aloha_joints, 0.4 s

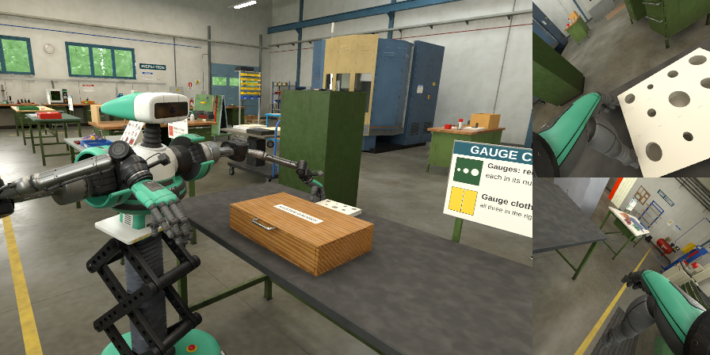R joints 110 93 -77 135 -108 76 -131, 440 -314 246, 17 -2 -98, 98 -9 18, 96, tips 15 -12 123, 21 106 124, 4 106 125, -13 107 121, -28 104 102. L joints 125 90 -133 67 66 -50 68, 421 758 19, 10 -4 -99, -27 -96 1, 96, tips 16 12 123, 21 -106 124, 4 -106 125, -12 -107 122, -28 -104 102. Torso joints 226. Base. Camera 978 -844 573, -46 85 -25, 88 48 3
[2.182, 1.565, -2.327, 1.164, 1.144, -0.878, 1.181, 1.00, 0.016, 0.012, 0.123, 0.021, -0.106, 0.124, 0.004, -0.106, 0.125, -0.012, -0.107, 0.122, -0.028, -0.104, 0.102, 1.912, 1.626, -1.341, 2.357, -1.881, 1.320, -2.295, 1.00, 0.015, -0.012, 0.123, 0.021, 0.106, 0.124, 0.004, 0.106, 0.125, -0.013, 0.107, 0.121, -0.028, 0.104, 0.102, 0.226, 0.000, 0.000, 0.000]

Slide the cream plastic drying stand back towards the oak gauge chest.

[2.037, 1.432, -2.233, 1.104, 1.206, -0.883, 1.286, 0.99, 0.022, 0.012, 0.123, 0.024, -0.106, 0.124, 0.004, -0.107, 0.125, -0.012, -0.106, 0.122, -0.028, -0.104, 0.102, 1.918, 1.623, -1.335, 2.351, -1.874, 1.326, -2.299, 1.00, 0.015, -0.013, 0.123, 0.021, 0.106, 0.125, 0.004, 0.105, 0.125, -0.012, 0.107, 0.121, -0.028, 0.104, 0.102, 0.224, 0.000, 0.000, 0.000]
